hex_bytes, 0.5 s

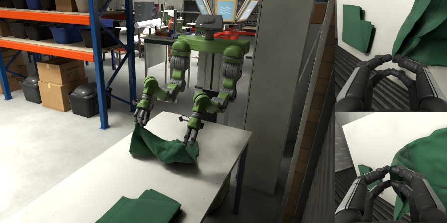R -157 716 1420, -24 84 -49, 40 55 73, 0, tips 19 -8 144, 18 5 143, -18 4 142, -18 -5 142. L 116 754 1256, -28 87 -40, 19 46 86, 0, tips 19 9 144, 18 -6 143, -18 -5 142, -18 5 142. Base. Camera 1702, 0 41 91, 100 -1 0

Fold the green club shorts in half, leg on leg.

8147D86798257BC7EDFFF8008008008008008008008008008008008008487985108BC86AB23FFF800800800800800800800800800800800800800800800
